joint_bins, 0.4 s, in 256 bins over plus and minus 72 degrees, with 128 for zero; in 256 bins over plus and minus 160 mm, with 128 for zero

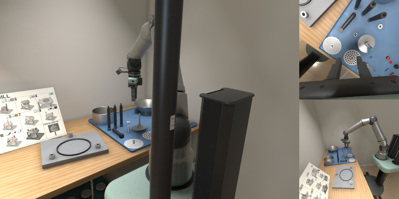R joints 33 27 14 94 -7 60 -62, 526 -208 241, 0 0 -100, 69 -72 -1, 36. Torso joints 589. Base. Camera -353 437 567, 72 -63 -29, -65 -76 2

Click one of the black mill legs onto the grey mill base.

115 147 131 103 122 135 127 84 128 128 128 128
